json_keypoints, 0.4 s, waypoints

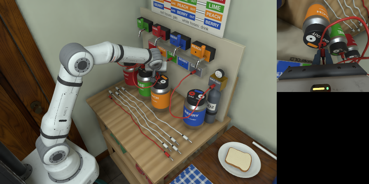R 703 -131 269, 51 25 -82, -43 90 0, 14. Base. Camera -83 -614 966, 57 47 -67, 56 -82 -9
{"arm": {"points": [641.4, -160.6, 367.2, 710.3, -146.6, 268.5, 695.8, -115.7, 268.7]}, "base": [0.0, 0.0, 0.000]}

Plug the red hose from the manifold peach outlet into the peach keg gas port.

{"arm": {"points": [641.2, -160.7, 344.3, 707.2, -140.5, 245.6, 698.5, -121.9, 245.8]}}
